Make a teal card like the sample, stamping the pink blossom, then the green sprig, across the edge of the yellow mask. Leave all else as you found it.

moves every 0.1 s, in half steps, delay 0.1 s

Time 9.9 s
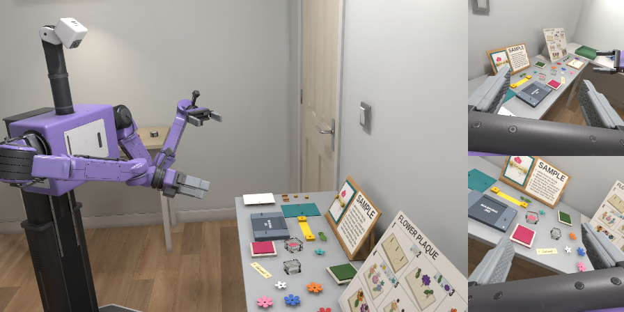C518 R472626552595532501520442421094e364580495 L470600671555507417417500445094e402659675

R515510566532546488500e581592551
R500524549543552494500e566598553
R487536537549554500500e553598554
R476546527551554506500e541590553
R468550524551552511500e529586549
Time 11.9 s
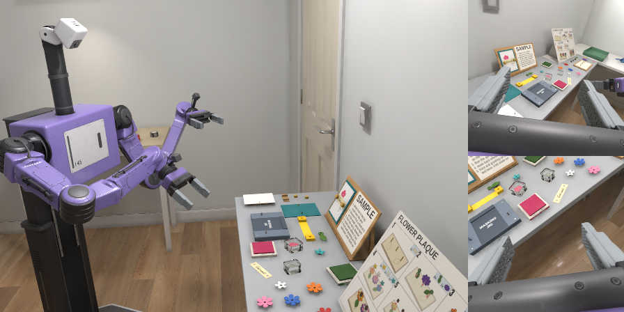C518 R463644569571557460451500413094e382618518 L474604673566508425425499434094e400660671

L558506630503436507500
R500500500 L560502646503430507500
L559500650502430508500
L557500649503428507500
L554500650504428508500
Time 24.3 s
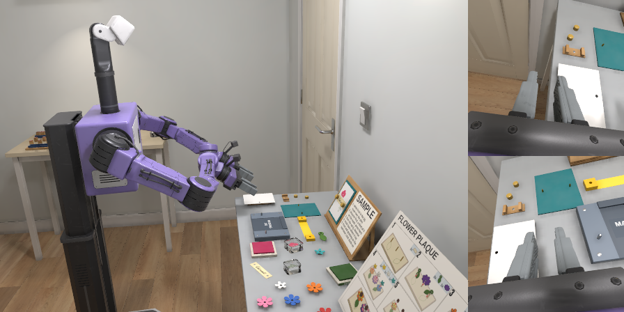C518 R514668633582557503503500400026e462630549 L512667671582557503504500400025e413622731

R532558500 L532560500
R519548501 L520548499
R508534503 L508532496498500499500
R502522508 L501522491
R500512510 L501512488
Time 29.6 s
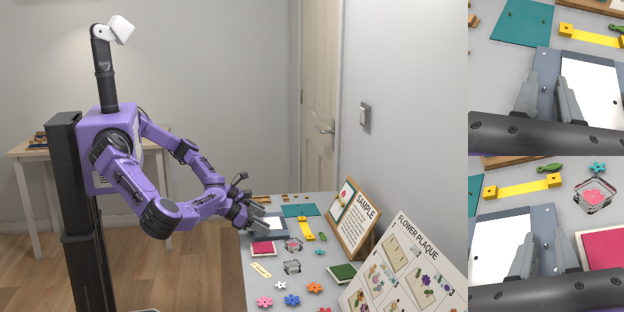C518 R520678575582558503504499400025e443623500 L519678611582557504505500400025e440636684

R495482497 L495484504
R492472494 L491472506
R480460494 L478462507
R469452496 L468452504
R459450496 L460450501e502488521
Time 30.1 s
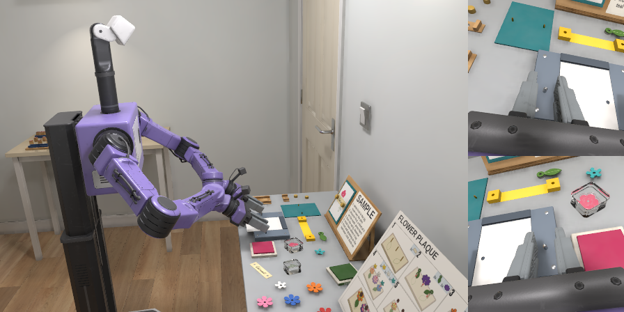C518 R517672574582558504504500400026e442620497 L515672612582557504504500400025e441633688

R458454498 L458454500
R470470498 L470470498500500500500
L486486500
hold
hold
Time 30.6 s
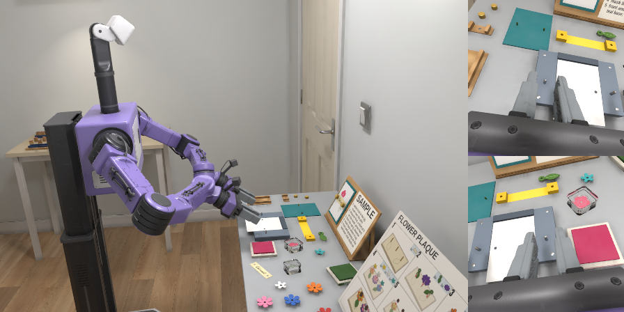C518 R511665574582558504504500400026e440617494 L510665611582557503504500400025e441632690

hold
R528502498499500504520
R558504494499500512500e515504513
R594508490499500519500
R613512488500500524500
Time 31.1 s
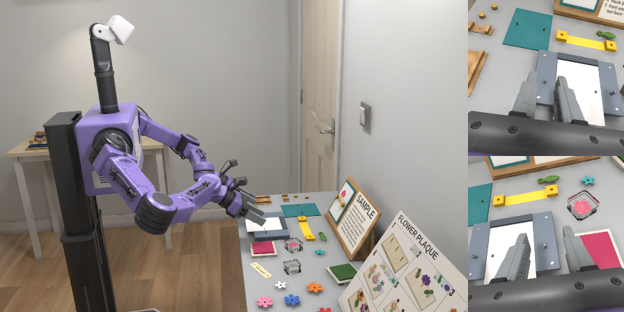C518 R520666573578562503504499400046e443617496 L510665611582557504504500400025e441632690

R627510486500500524500
R627508486500500524500
R611506487500500522500
R589504491499500519500e542500548
R555502494
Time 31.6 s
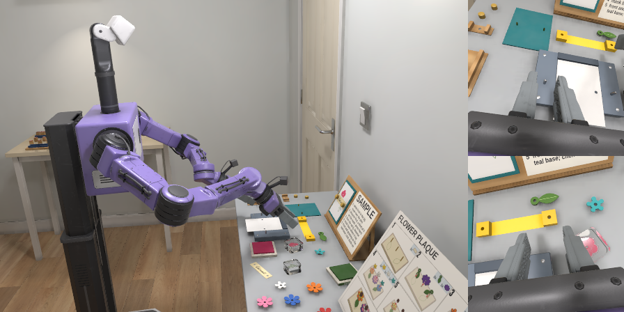C518 R545669571566575502504500400046e454616507 L510666611582557504504500400025e441632690

R526500498501500506500
R506500499
hold
hold
R510514500
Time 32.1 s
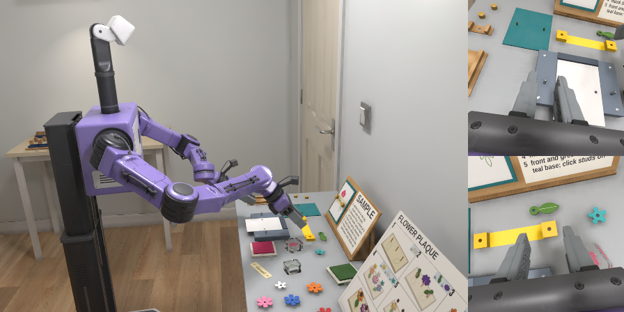C518 R549669570564577503504500400046e455617509 L510665611582557504504500400025e441632690

R521530498
R531546497
R534552497
R532548500
R527540499
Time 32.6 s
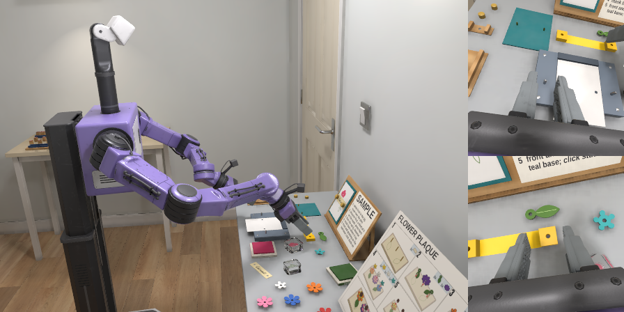C518 R555678570564577503504500400046e457620514 L510666611582557504504500400025e441632690

R520530499
R513524499
hold
R502506501
hold
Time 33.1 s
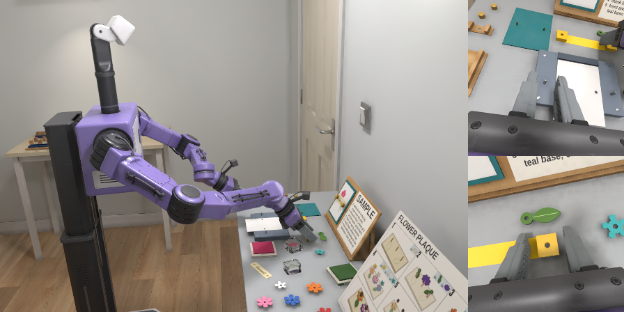C518 R558683570564577503504500400046e458622518 L510666611582557504504500400025e441632690

hold
hold
R500500500500500500460
R500500500500500500460
R500498500500500500471
hold
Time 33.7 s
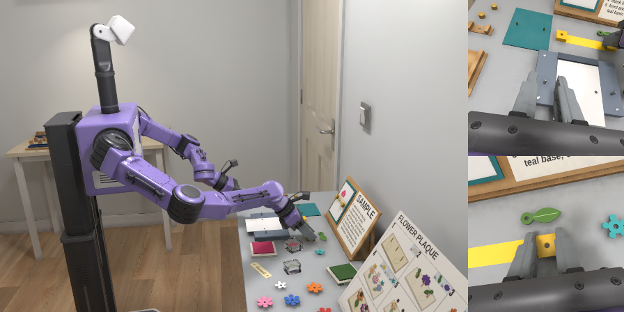C518 R558682570564577503504500400026e458622518 L510666611582557504504500400025e441632690

hold
R500500500
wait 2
R497488501 L496494524500510500500
R492474502 L491488548500518500500
R472454505 L486484576500528500500
R446444511 L482480590500534500500
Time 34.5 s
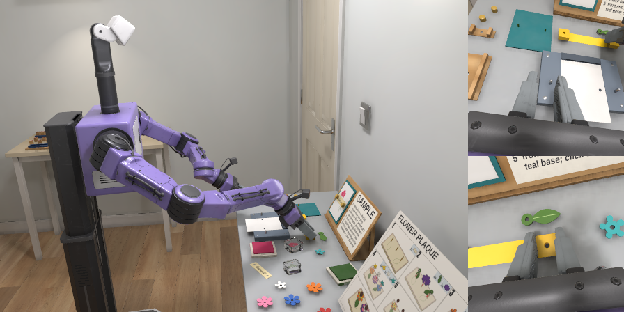C518 R556679570564577503504500400026e458620516 L509664618582557496495500400025e438631700

R414442516e473480447 L481480587500534500500
R390452519e465484444 L483482573498528499500
R373476522e463490448 L491490545500518500500
R371498520e465496456 L495496521500508500500
R383516521
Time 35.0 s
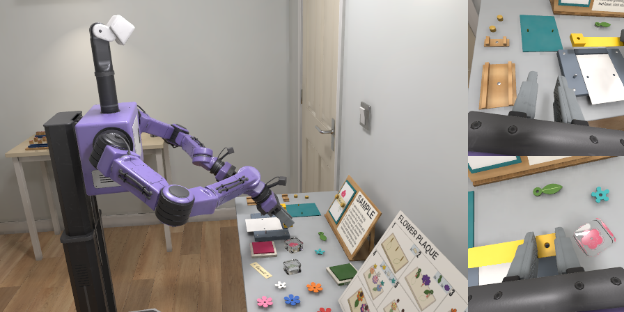C518 R533670574565576503504500400026e451617504 L505661632580557481477500403025e427626719

R404522516
R439518511
hold
hold
hold
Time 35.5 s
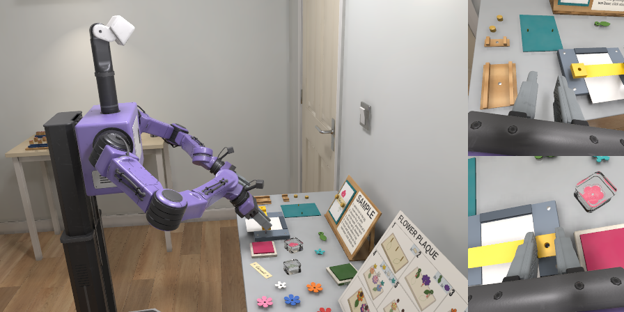C518 R520673576564577503504500400026e448617501 L505661632580557481477500403025e427626719

R500500500
hold
R498502499
R498504496
R499510494498500499500
R499512494
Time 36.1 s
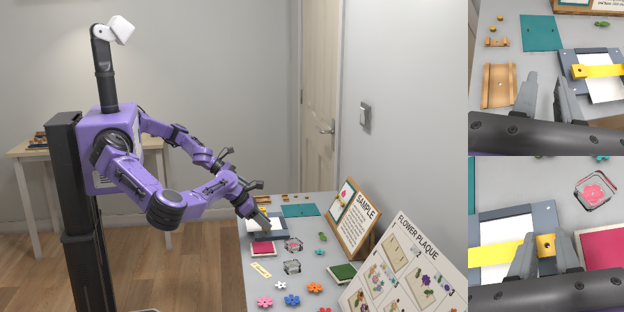C518 R520674576564577503504500400026e447618500 L505661632580557481477500403025e427626719

R498514496
R498514499
R499516497
R499520497
hold
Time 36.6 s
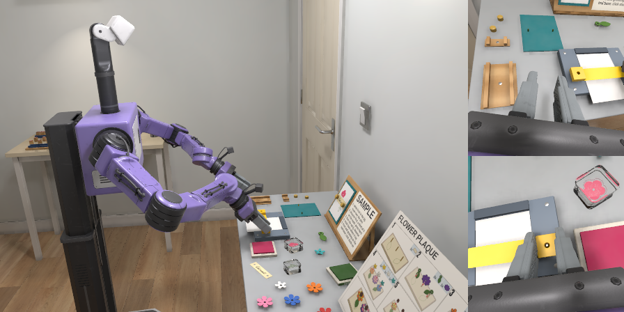C518 R520677576565576503504500400026e447619501 L505661632580557481477500403025e427626719

hold
hold
R499500497499500502519
hold
R501500498
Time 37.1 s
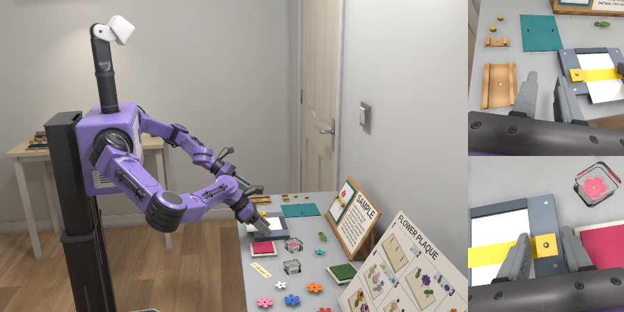C518 R520678575564577502504500400045e447619501 L505661632580557481477500403025e427626719

hold
hold
hold
R493486500500500500525
R487472498501500498500
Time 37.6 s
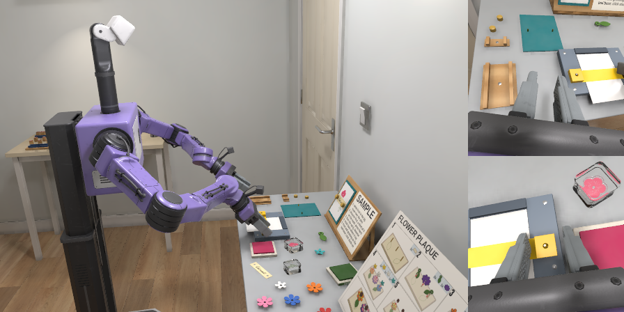C518 R520678575564577502504500400060e447619501 L505661632580557481477500403025e427626719

R486458488501494496500
R491452474501488491500
R511454452503476485500
R530462433506466480500
R546472415507456476500
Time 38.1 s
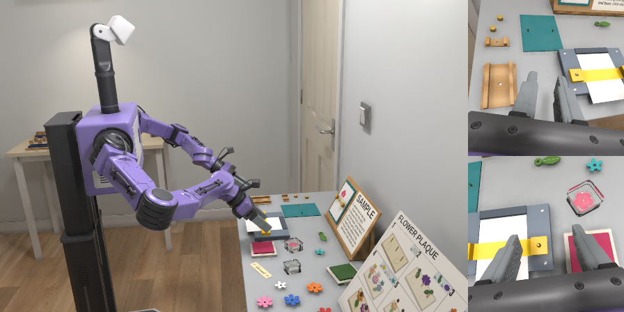C518 R520668568569571512517501401070e439612491 L505661632580557481477500403025e427626719

R553476410507454473500
R550480418505458475500
R541482431505464479500
R527488458505478486500
hold
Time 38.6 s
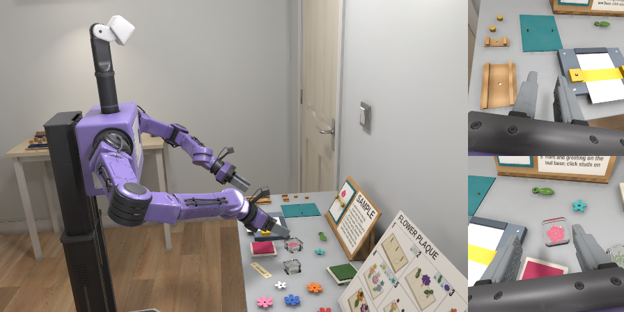C518 R530664552573558536544500410070e428603483 L505661632580557481477500403025e427626719

hold
hold
R513516506
R528534512
R539552517e538540526
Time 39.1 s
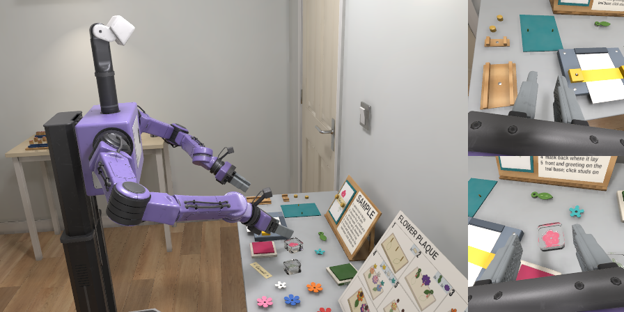C518 R532666552573557537545500411070e430605484 L505661632580557481477500403025e427626719

R545556519e537548531
R537552516500502500500e533544530
R530544513 L500500500
R519534511
R513526506
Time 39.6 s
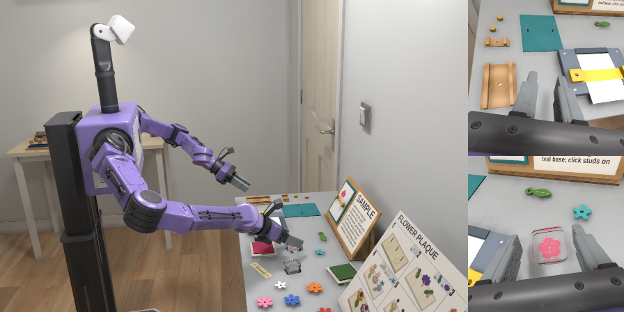C518 R540677556573557537545500411070e437613490 L505661632580557481477500403025e427626719

R507516505
hold
hold
hold
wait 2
R500500500500500500460
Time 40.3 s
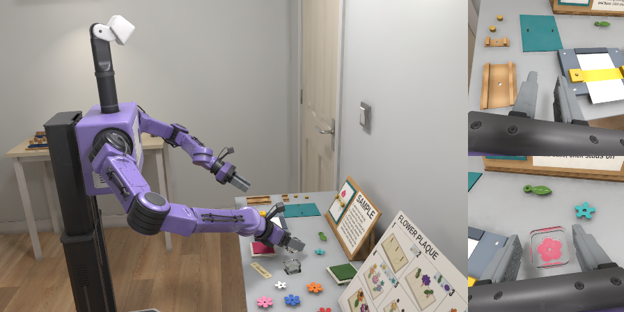C518 R541679556573557536545500410070e437615492 L505661632580557481477500403025e427626719

R500500500500500500460
R500500500500500500460
R500500500500500500490
R500500500500500500490
R500500500500500500490
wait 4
R498486496500498500500
R493472493500496500500
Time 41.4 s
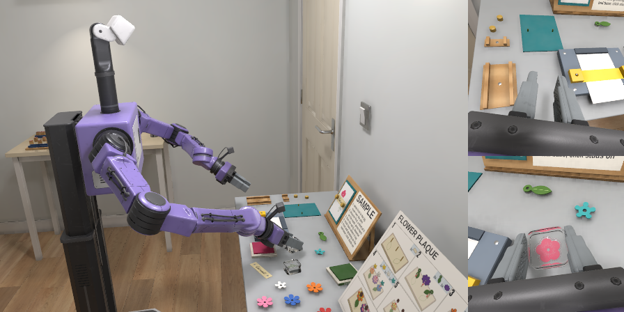C518 R541679556573557537545500411050e437614491 L505661632580557481477500403025e427626719

R478456480500488500500
R457450468500482500500
R428450460500476500500
R403456464500474500500
R380464473500474500500
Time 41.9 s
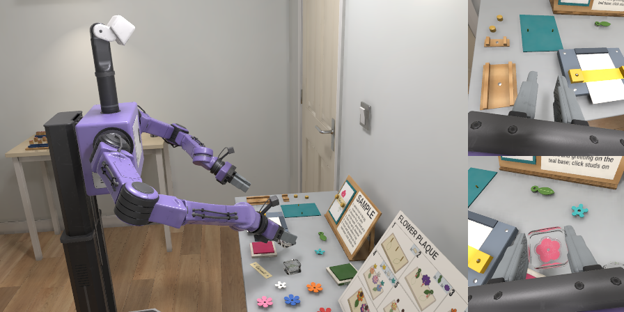C518 R530669550568558546556499417050e429602483 L506661632580557481477500403025e427626719

R368472487500478500500
R374478496500482500500
R392482501502484501500
R430488503
hold
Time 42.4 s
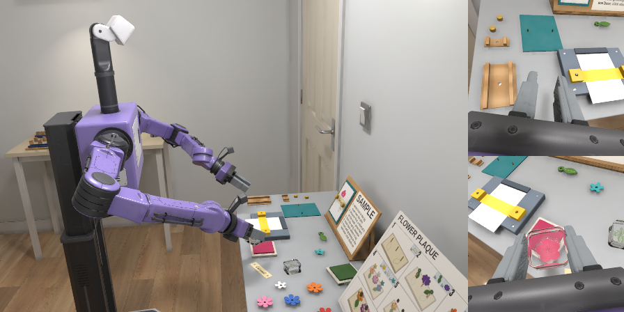C518 R505664547561558554566500425050e409593477 L505661632580557481477500403025e427626719

R491500503500498500500
hold
hold
R515506513
R532514527
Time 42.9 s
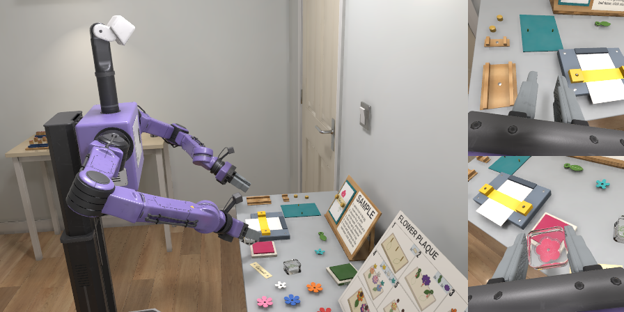C518 R505664548561558555567500426050e409593477 L505661632580557481477500403025e427626719

R551526543500502500500
R559534545500504500500
R549538539
R534538528
R517536514
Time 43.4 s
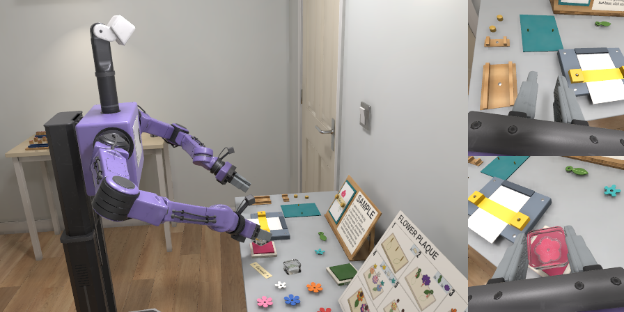C518 R515671556561558554566500425050e423599481 L506661632580557481477500403025e427626719

R507532505500502500500
R500526500
R500520500
R498516499499500502500
hold
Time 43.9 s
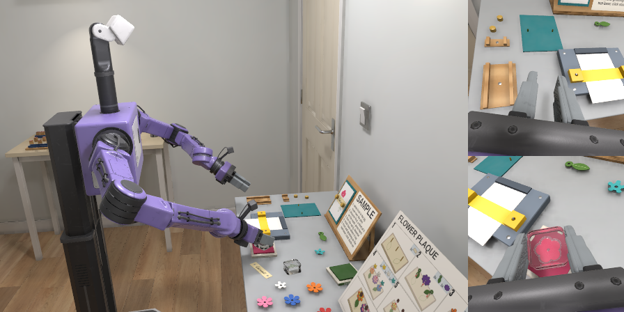C518 R516675557562557553565499424050e426602482 L505661632580557481477500403025e427626719

hold
hold
hold
R498506499
R499494502
R500476507500504500500
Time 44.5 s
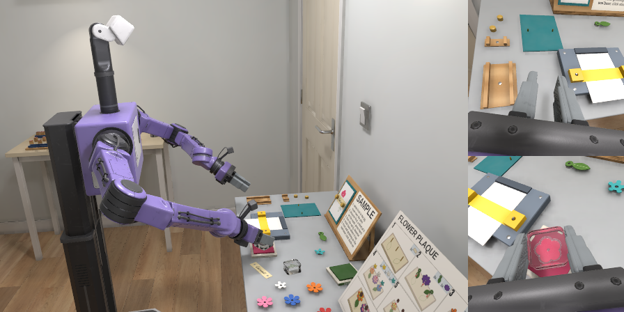C518 R516675557562558553565500424050e426602482 L505661632580557481477500403025e427626719

R503456517500508500500
R507448539500518500500
R513448558500528500500e518530513
R519458581501540498500e544550528
R527466599501552498500e574570551
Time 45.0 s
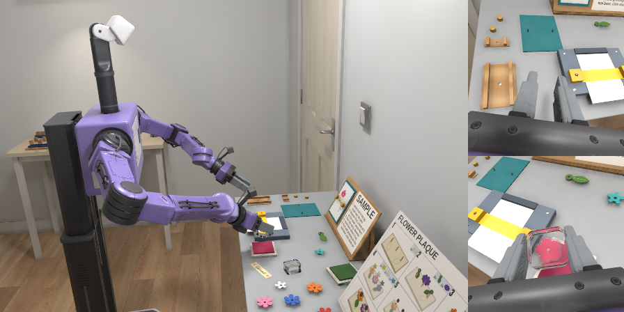C518 R518666567569558543553500415050e428605484 L505661632580557481477500403025e427626719

R531480614499560497500e603588583
R529500623499564497500
R524518616501560498500
R518526605501552498500
R509524575500538500500
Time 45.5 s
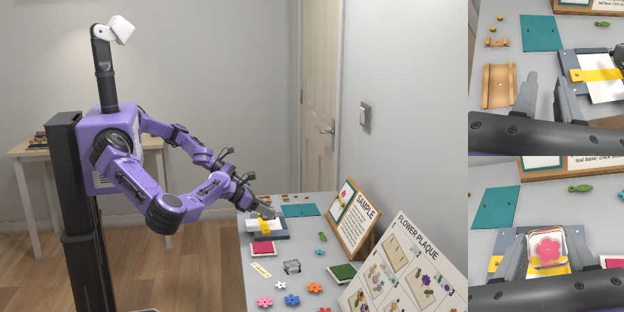C518 R524666591581557510511501401050e450624507 L506661632580557481477500403025e427626719

R503514541
hold
R499502502
hold
hold
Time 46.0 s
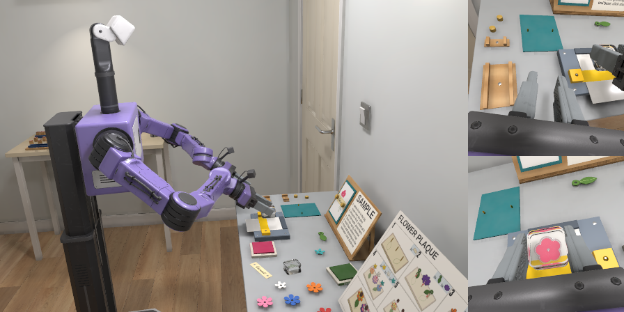C518 R524668596582557502502500400050e454626516 L505661632580557481477500403025e427626719

R501510503
R502518504498498499500
R502528504
R502532504500496500500
R501532503
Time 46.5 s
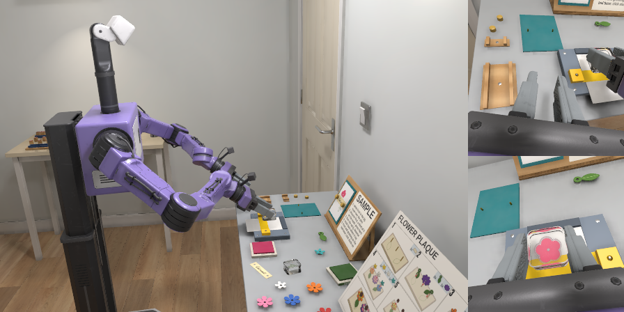C518 R525672597582557503504500400050e454628517 L505661632580557481477500403025e427626719

R502528501
R500524500499500502500
R498526499499500504500
R498532499
R498536499e492516504
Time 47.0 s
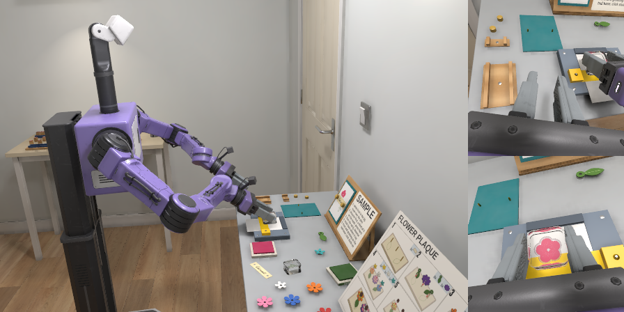C518 R525675597582557504504500400050e454629517 L505661632580557481477500403025e427626719

R498538499
hold
hold
R498526499
R498516499499500504500
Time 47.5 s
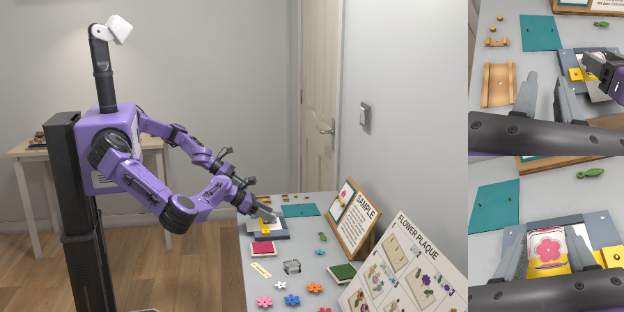C518 R525675597582557504505500400050e453630517 L505661632580557481477500403025e427627719

R498500499
R498484496499500502500
R501468491500498500500
R508454479501494498500
R519464452500486500500
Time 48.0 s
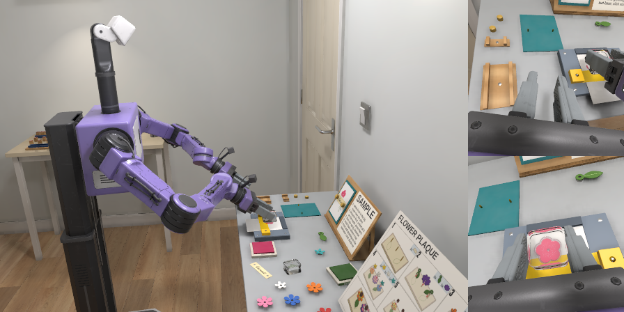C518 R526671596582557505506500400050e453627515 L506661632580557481477500403025e427627719

R530478421500478500500
R543492396500470500500
R546500381500466500500e435454408
R548502375500464500500
R547508377500464500500
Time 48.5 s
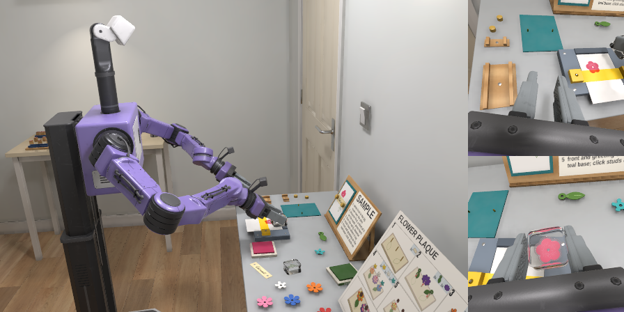C518 R534668574579558522527500404050e443617496 L505661632580557481477500403025e427626719

R542516390500468500500
R535528410501474498500
R524540441501484498500
R510548468
R502542490
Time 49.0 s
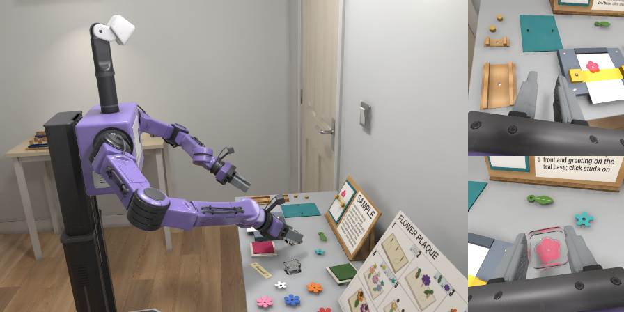C518 R541675556574557536544500410050e438612491 L505661632580557481477500403025e427626719

R499530497
R500516500
hold
hold
hold
R499500502500498500521
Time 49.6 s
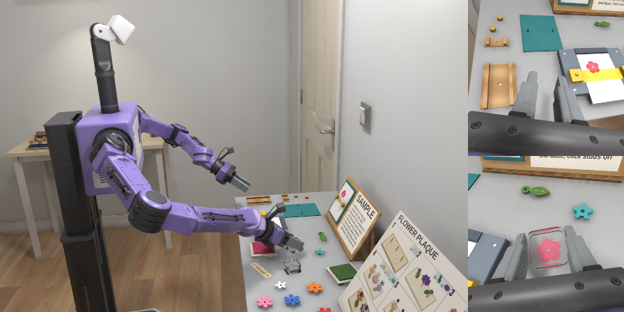C518 R542679556574557536544500410050e438614492 L505661632580557481477500403025e427626719

hold
hold
R500500500
hold
hold
R494486498
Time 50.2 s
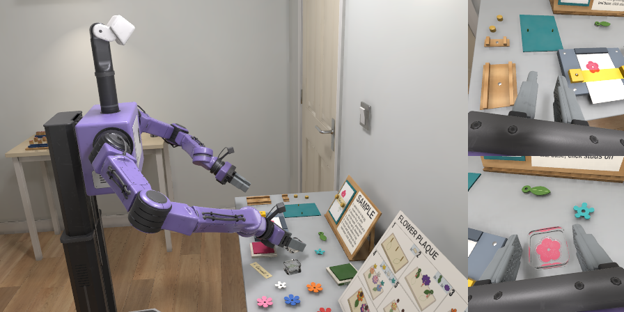C518 R541679556574557536544500410071e438614492 L505661632580557481477500403025e427626719

R486472493
R474454477500502500500
R464446461500504500500
R456448430500508500500
R452456408500510500500
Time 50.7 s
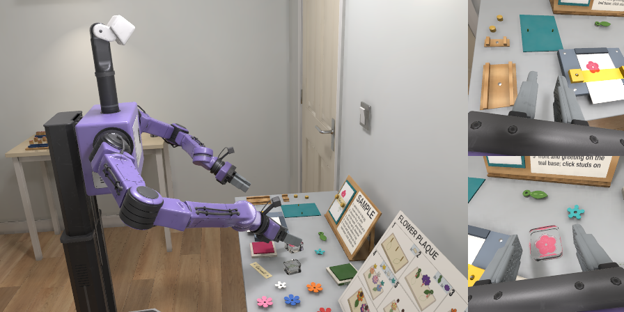C518 R536670550574557535542500409071e432607486 L505661632580557481477500403025e427626719

R450466385500514500500
R451474381500514500500
R455480389500514500500
R465484410500512500500
R478490444
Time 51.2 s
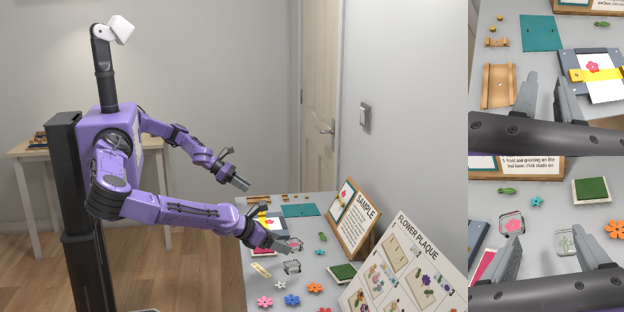C518 R526664525578557527533500405071e415595478 L505661632580557481477500403025e427626719

R491496474
hold
hold
hold
R515518503500500500489
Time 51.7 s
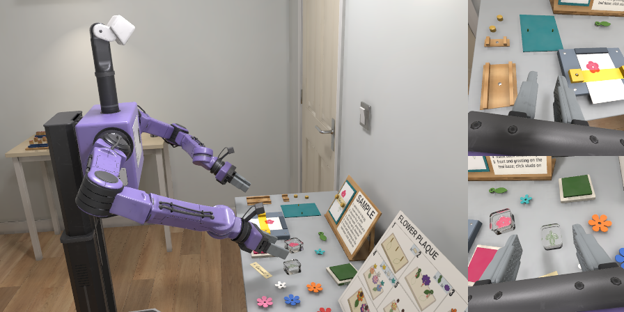C518 R525664522578557526531500405071e413594478 L505661632580557481477500403025e427626719

R530534506500502500500
R544552511
R546556510499504502500
R540554508
R531544507
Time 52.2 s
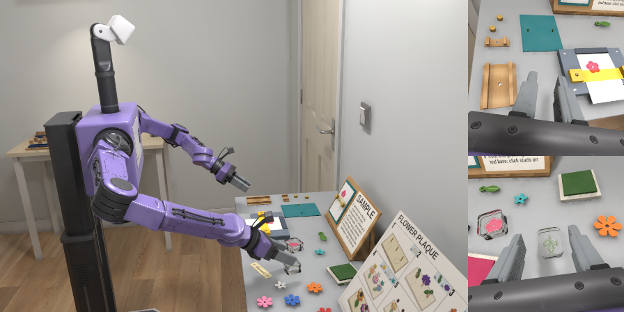C518 R533674524578558524530500405060e423601481 L506661632580557481477500403025e427626719

R521534505
R514526505e513526509
R508516503
hold
hold
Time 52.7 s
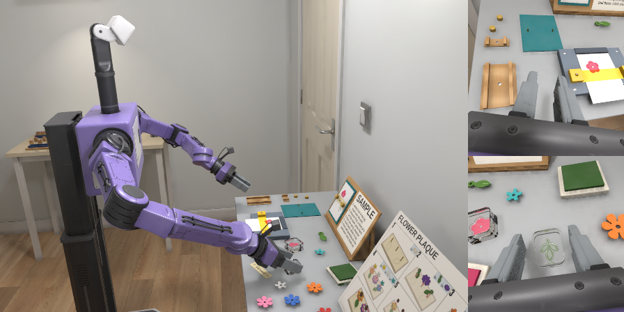C518 R536679525578558524530500405060e426606483 L505661632580557481477500403025e427627719

hold
R498500499500500500460
R498500499500500500460
R500500500500500500460
R499500502500500500461
hold
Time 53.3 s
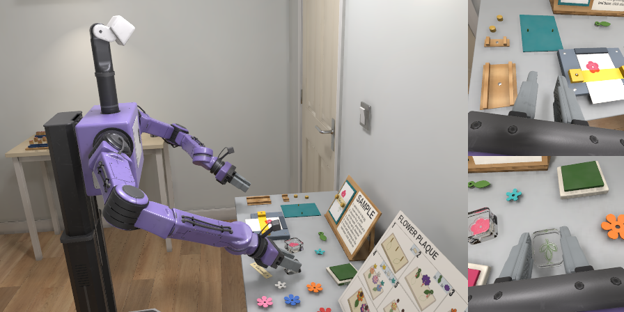C518 R536679525578558524530499405039e426606483 L505661632580557481477500403025e427627719

hold
R500500500
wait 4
R503488499
R507476497500502500500
R526460491501508498500
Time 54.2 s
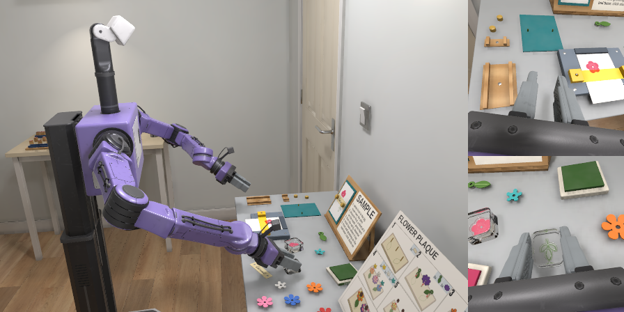C518 R537677525578558524529499404039e426605483 L505661632580557481477500403025e427627719

R545452485500516500500
R573446475500524500500
R593446467500532500500
R594454466500532500500
R581462471500528500500
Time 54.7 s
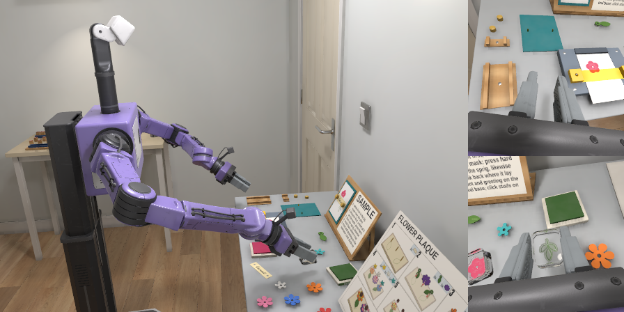C518 R552667519581558510512500401039e434605486 L505661632580557481477500403025e427627719

R550474481500518500500
hold
R505496496
hold
R500500500
